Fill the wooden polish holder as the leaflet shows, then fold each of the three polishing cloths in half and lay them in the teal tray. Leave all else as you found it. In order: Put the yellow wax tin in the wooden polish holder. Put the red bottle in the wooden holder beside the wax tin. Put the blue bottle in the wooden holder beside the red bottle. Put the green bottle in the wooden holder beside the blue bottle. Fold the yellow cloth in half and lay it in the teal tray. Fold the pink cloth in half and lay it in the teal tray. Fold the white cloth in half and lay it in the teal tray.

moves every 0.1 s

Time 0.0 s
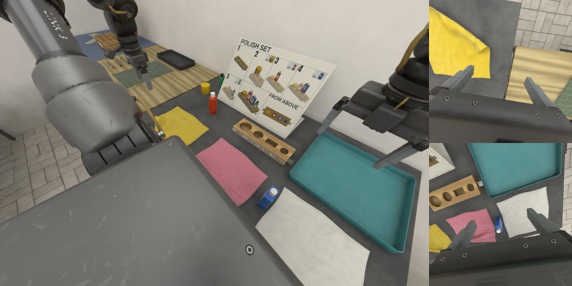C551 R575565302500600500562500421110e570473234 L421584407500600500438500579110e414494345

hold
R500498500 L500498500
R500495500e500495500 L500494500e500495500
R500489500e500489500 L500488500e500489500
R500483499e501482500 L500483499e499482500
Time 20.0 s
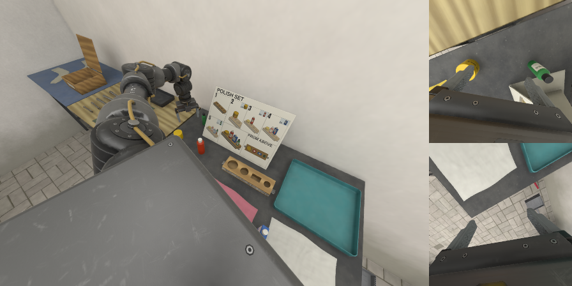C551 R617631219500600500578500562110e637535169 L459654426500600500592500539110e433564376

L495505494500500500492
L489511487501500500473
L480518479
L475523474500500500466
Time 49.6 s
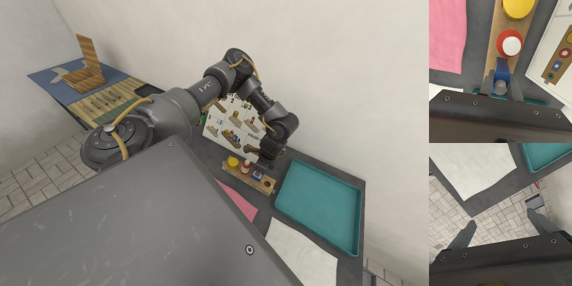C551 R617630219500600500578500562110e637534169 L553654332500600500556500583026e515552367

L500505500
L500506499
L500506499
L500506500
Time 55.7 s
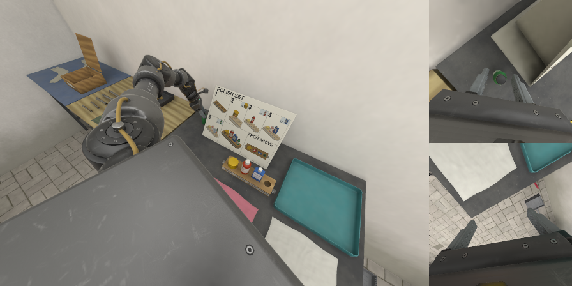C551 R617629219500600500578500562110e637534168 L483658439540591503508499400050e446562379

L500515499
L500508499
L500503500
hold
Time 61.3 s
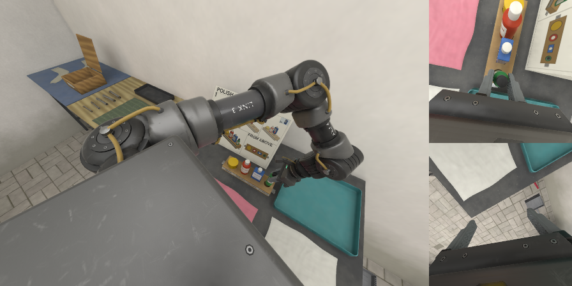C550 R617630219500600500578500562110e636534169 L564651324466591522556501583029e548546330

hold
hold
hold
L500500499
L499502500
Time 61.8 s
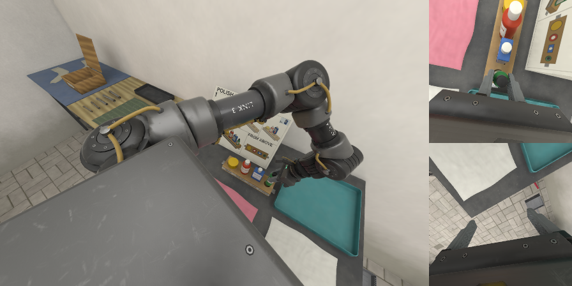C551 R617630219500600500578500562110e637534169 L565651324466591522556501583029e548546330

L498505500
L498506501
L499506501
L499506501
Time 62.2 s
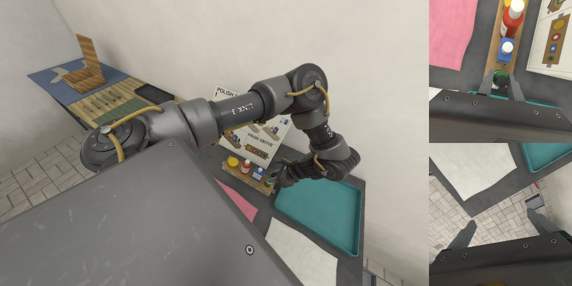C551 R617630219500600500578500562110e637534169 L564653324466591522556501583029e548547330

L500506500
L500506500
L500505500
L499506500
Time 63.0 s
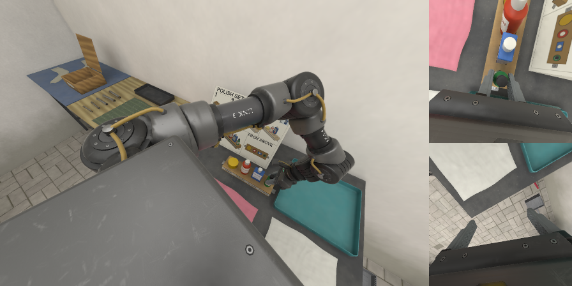C551 R617630219500600500578500562110e637534169 L564658325466591522556501583029e549552330

L500506500
L500506499
L499506499
L500500500
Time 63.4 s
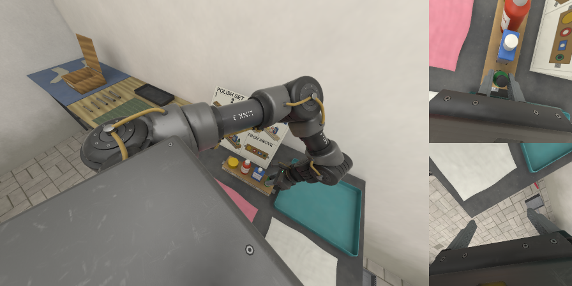C550 R617630219500600500578500562110e637534169 L564660325466591523556500583029e549553329

hold
hold
hold
hold
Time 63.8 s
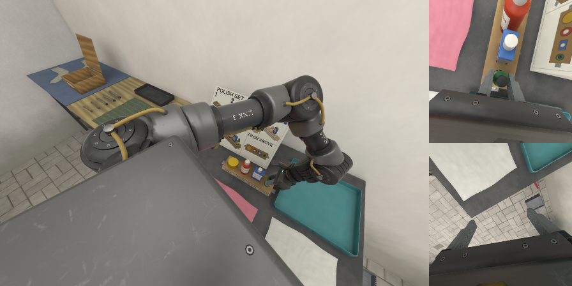C551 R617630219500600500578500562110e637534169 L564660324466591522556501583029e549553329

hold
R496499508500502500495 L499500500500500500515
R491498518500504500483 L499499500
R485496532500507500500 L499493500
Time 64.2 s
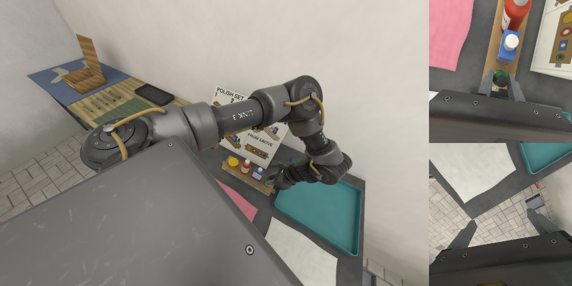C550 R616630221500600500579500561110e637534173 L564660325466591522556501583029e549553330

R481494542500509500476 L500486501
R477493550500511500500 L500476501
R476493552500512500487e494491564 L500468501500501500500
R475494552500512500500e490490563 L502462505499503499500
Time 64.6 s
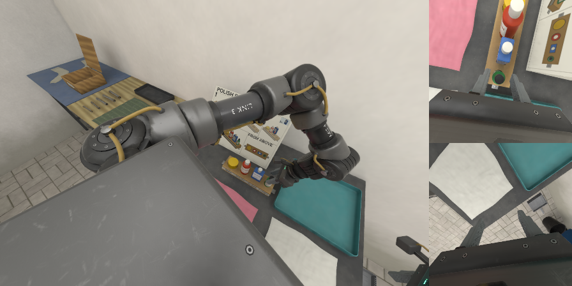C551 R607627240500600499588500548066e637531195 L564651325466592522557501582044e548546331

R475494552501512500487e486492560 L504461510498508498505
R475493552501512500500 L508467520495515495500
R475493553500512500500 L512473527493523493504
R475494553500512500500 L514477533492526493500e473476532
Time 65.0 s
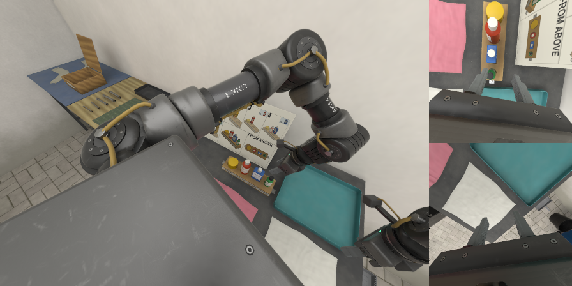C550 R597625261500600500594500533053e630528219 L567638332477595522572501570052e542533339

R476494553500512500500 L515477535491527493500e471480532
R476493553501512500500 L515477534490527494500e469485533
R476493552501511500500 L515478532490527494500e469490531
R475493552501511500500 L513479530490527496500e471493527
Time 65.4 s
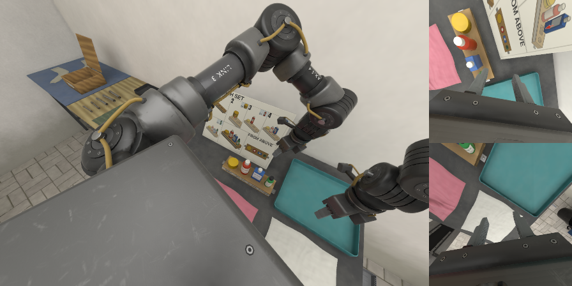C551 R588622282500600500599500517053e620528237 L573629345492598515592501539052e530526351

R476494551500511500500 L512479529490527497500e476495521
R477494548500511500500 L512480526490524497500e481499517
R480495542500510500500 L509485522492520498500
R485496532501508500500 L507489516494515498500
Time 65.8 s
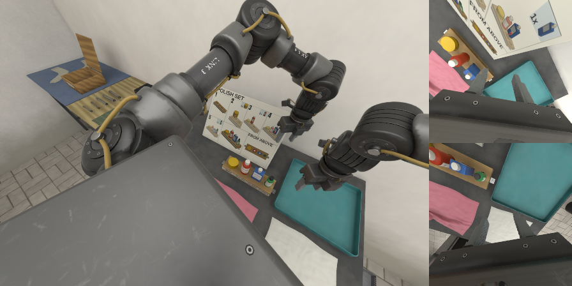C551 R579620301500600499600500502053e607528252 L578621355499600503600501507052e522525357

R490497522501505500500 L505491510496510499500
R496498510 L503495504498505499500
R499499503
L500500500
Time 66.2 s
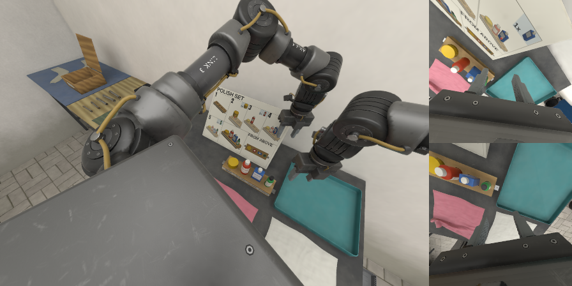C551 R576619307500600500600500497053e603529257 L579619358501600500600499497052e521524358

hold
hold
B500500502
B499500509
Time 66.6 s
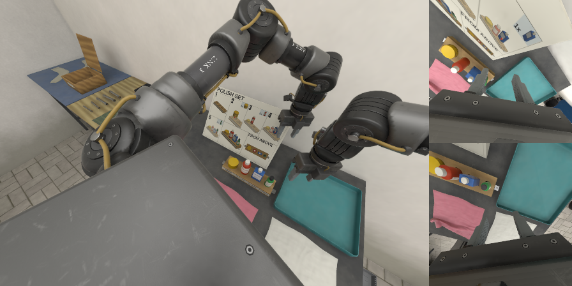C551 R576619307500600500600500497053e603529256 L579619358501600500600499497052e521524358

B497500519
B495500530
R497499501 L497499501 B494500540
B492500549
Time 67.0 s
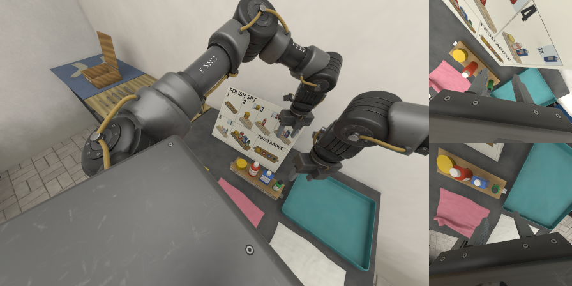C550 R576619308500600500600500498053e603529255 L578619358501600500600499497052e523524358

R498500501 L498500501 B491500557
L498500500 B490499564
R499500500 B490499571
L499499500 B488499576
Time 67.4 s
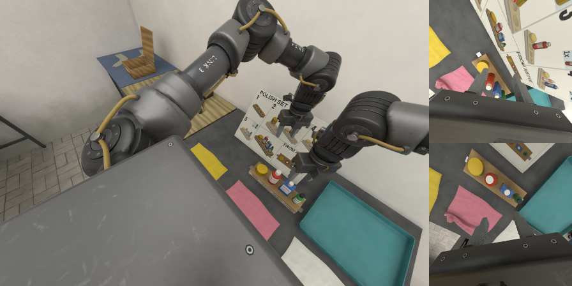C551 R575619308500600500600500498053e604529254 L578619359501600500600499497052e524524358

B488499579
B487499583
L499499500 B487499584
B487499584
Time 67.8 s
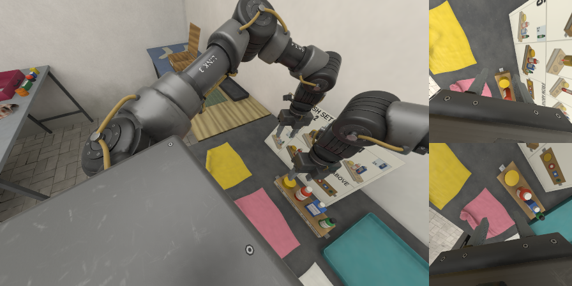C551 R576619308500600500600500498053e602529257 L578619359501600500600499497052e521524358

B487499584
B488499581
B488499577
B489499573
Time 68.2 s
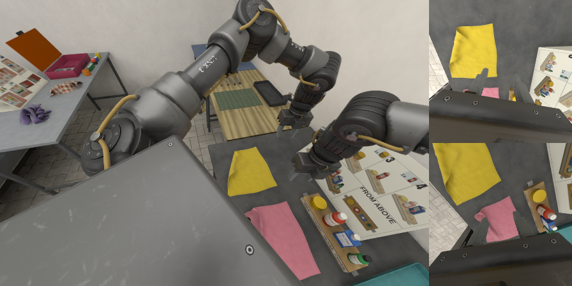C551 R576619308500600500600500498053e604529254 L578619359501600500600499497052e525524358

B489499565
B491499559
L501500498 B492499552
B494500542
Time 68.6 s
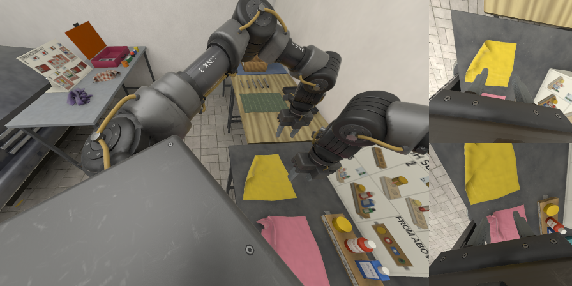C551 R576619308500600500600500497053e604529255 L578619359501600500600499497052e523524358

R502500499 B495500533
L502500499 B496500523
B498500514
L502500498
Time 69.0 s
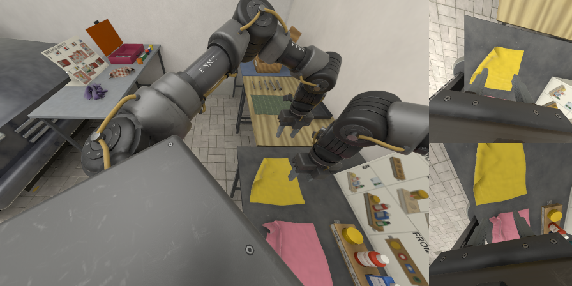C551 R576619307500600500600500498053e603529257 L579619358501600500600499497052e521524358

R501500499
R502500499500501500500
hold
R499500500 L499499500
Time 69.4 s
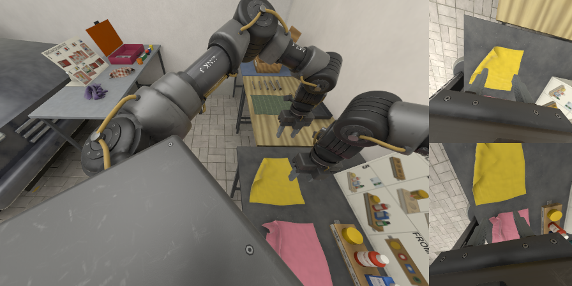C551 R576619307500600500600500497053e603529257 L579619358501600500600499497052e521524358

hold
hold
hold
R504508502501500500500 L502508497499500500493
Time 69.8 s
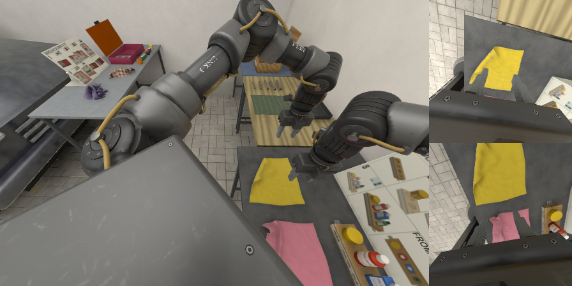C551 R576619307500600500600500497053e603529257 L579619358501600500600499497052e521524358

R508517506502500500493 L504517493497500500474
R514530510503500500500 L506530489495500500500
R518538514505499500488 L509538487493500500460
R522546516506499500500 L510546484491499501500
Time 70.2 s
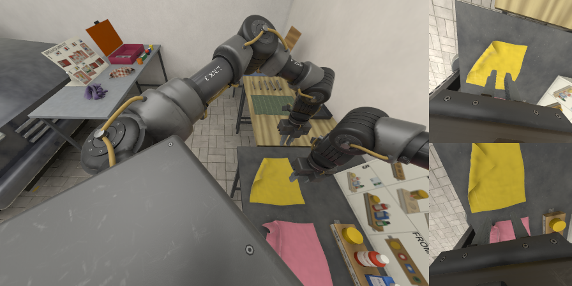C551 R582632312500600505600500497041e605537257 L581631354501600492600499497011e524533358

R523548517506499500500 L511549482491499501482
R523549517506499499500e501535502 L511551480491499500500
R523549517507499499500e500534502 L511551480491500500500
R523549517507499500500 L510549481491500500500
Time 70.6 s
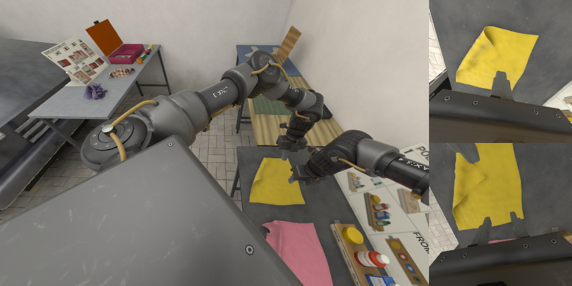C551 R589649318500599512600500499041e605551258 L585649347500598481600500498000e530550355

R523548517507500500500 L510548482492500500500
R520545515506500500500 L509544485493499500500
R516539512505500499500 L507537488494499500500
R510532508504499499500 L504529493496499500500
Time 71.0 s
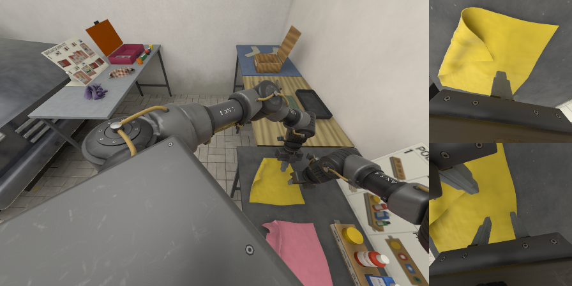C551 R598668324500598520600500499041e603566258 L589668341499595470600501499000e535566347

R505525505 L502524496
R502520502 L501519498500500499500
R501515501 L501515499
R500510500 L500510500
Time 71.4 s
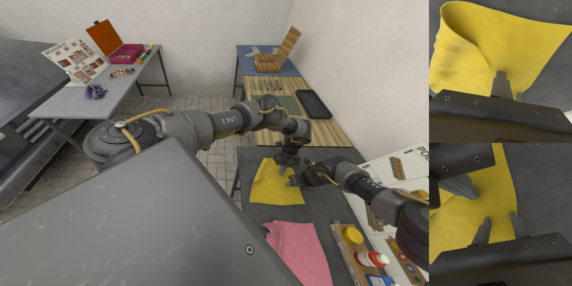C551 R599676325500598521600500500041e600573259 L590675340500595469600500499000e538574342

R500504501
R500504501500500500497 L500503500
R500504500500500501496
R500504500500500501508 L500503500
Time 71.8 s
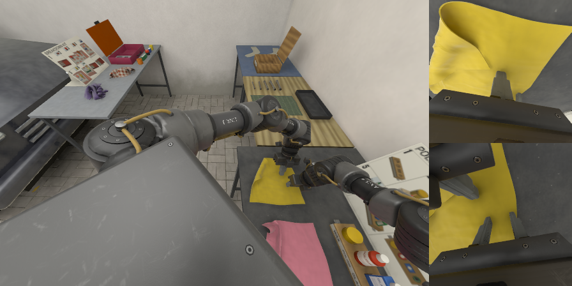C550 R600676325500598521600500499038e600574259 L590676341500595469600500499000e538575342

hold
hold
hold
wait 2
L500502500499500501500
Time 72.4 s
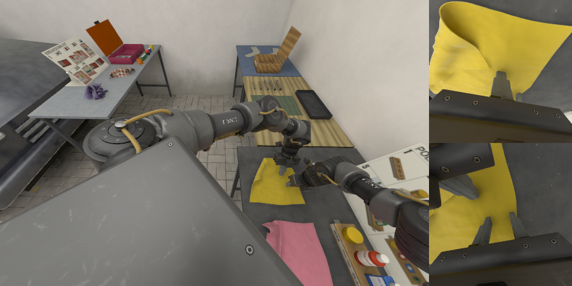C550 R600676325500598521600500499039e600574259 L590675341500595469600500499000e538575342

L499501501
L493501504
L485501509
L478501514
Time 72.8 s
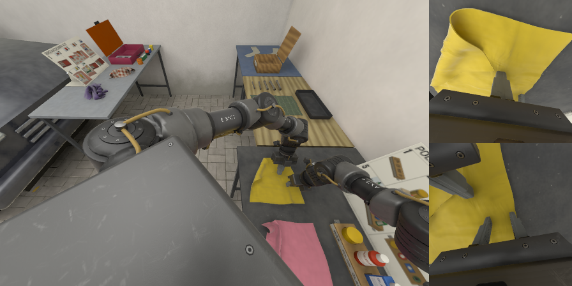C550 R599676326500598522600500499039e600574259 L586675342500595469600500499000e536574345

L474501517
L471501518
L469501519
L469501519
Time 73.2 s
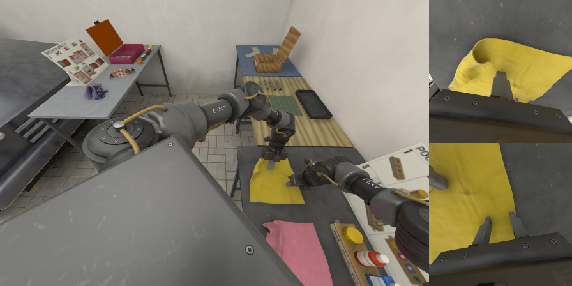C550 R600676325500598521600500499039e600574259 L576675348500595469600500499000e527571356

L470501519
L469501519
L469501519
L469501520
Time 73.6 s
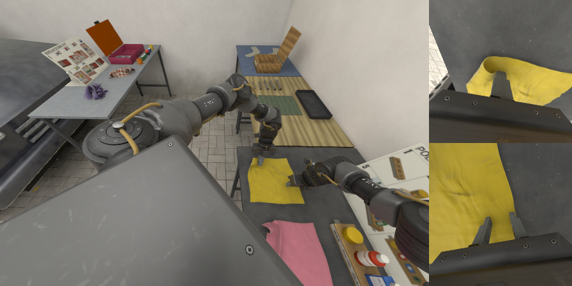C550 R600676325500598521600500499039e600574259 L563675356500595469600500499000e516569364

L470501520
L470501519
L470501518
L470500518e474500513
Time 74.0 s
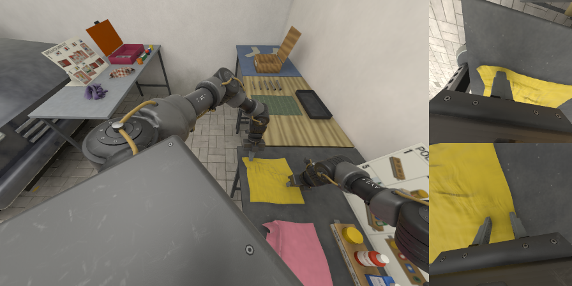C550 R600676325500598521600500499039e600574259 L551675363500595469600500499000e506567371

R500503500 L471497518e475499513
R499496500 L480483514e477489512
R497488499499500500504 L495470508502500500521
R487484493497500500500 L520473499507500500500
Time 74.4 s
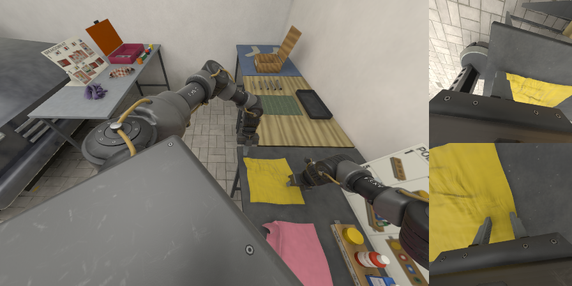C551 R599673324500598520600500499039e601572258 L544668368500596470600500499001e497563375

R474485484494500500509 L540486490513500500538
R462492476491500500500 L553496485515500501500
R457497474490501501504 L554500486515500500530
R457501475490500501500 L551503488514500500500
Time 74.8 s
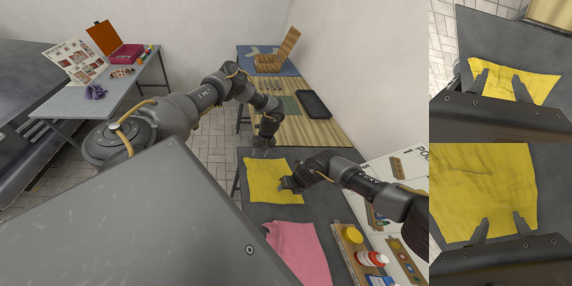C550 R583670316500600509600500499052e600569260 L564666363499599490600501499053e511561369

R461501478490500500500 L543505490513500500500
R471500484492500500500 L529508492509500500500
R481500489495500500500 L514510496
R491500494 L505508499
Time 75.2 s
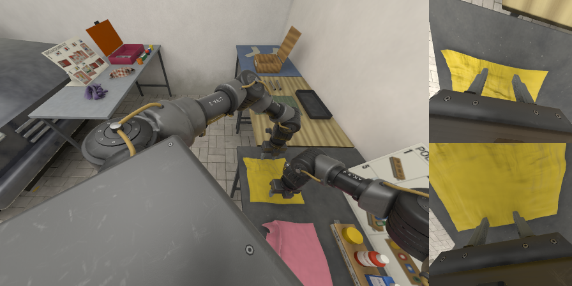C550 R573670310500600500600500499052e595570263 L574669361499600500600501500053e524564359

L502505500
R498500500
hold
hold
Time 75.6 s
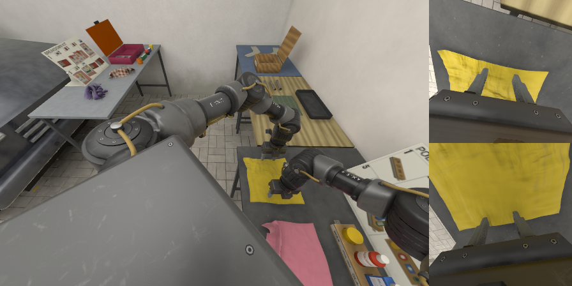C551 R573670310500600500600500499052e595570263 L575670361499600500600501500053e525565358

hold
hold
R500504499500498500500 L497502497500499500500
R500507499500495500500 L494505493500497499500
R500511498500495500500 L492510490500495499500
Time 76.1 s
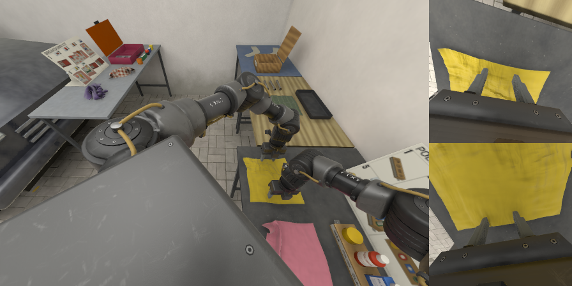C551 R573672309500600500600500502052e595570263 L574671359500600500600500501053e524566359

R500512499500496500500 L492512490500495499500
R501511499e499512496 L495512493
R501509500e499512496 L498511497
L500507499
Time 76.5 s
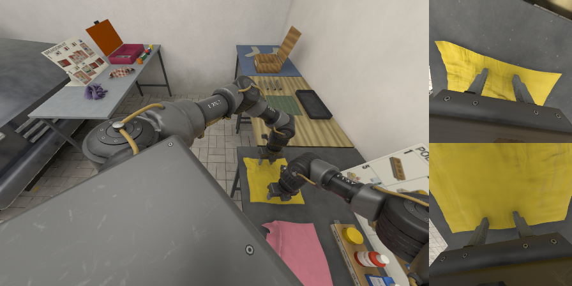C551 R573676309500600500600500505052e594575262 L572676357500600500600500506053e522569359

hold
hold
R500501500
hold
hold
R500502500 L499502500
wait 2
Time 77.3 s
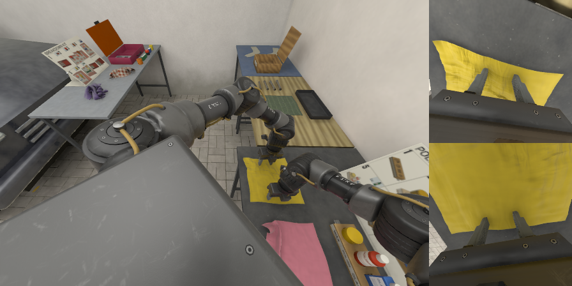C550 R573676309500600500600500505053e594575262 L572676357501600500600500506053e522570360

R500502500500500500490 L500503500500500500490
R500503500500500500490 L500503500500500500490
R500503500500500500490 L500503500500500500490
R500503500500500500490 L500503500500500500490
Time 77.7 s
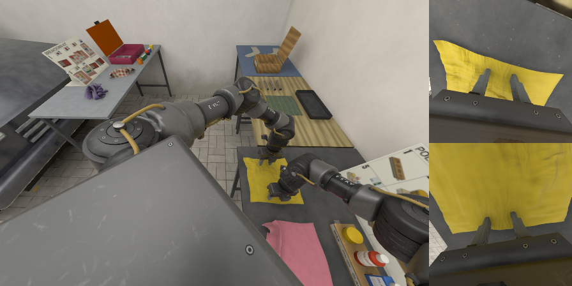C550 R573676310500600500600500506042e594575262 L572676357500600500600500506044e523570360

R501502500500500500490 L500503500500500500490
R501503500500500500490 L500503500500500500490
R501503500500500500490 L501503500500500500490
R501503500500500500490 L501503500499500500490
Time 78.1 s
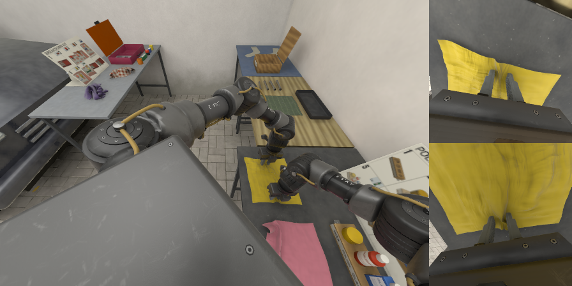C550 R573676309500600500600500506023e594575262 L572676357500600501600500506025e523570360

R501503500500500500490 L501503500499500500490
R501502500500500500490 L500503500500500500490
R501503500500500500492 L500503501500500500492
R501503500500500500493 L500503501500500500492
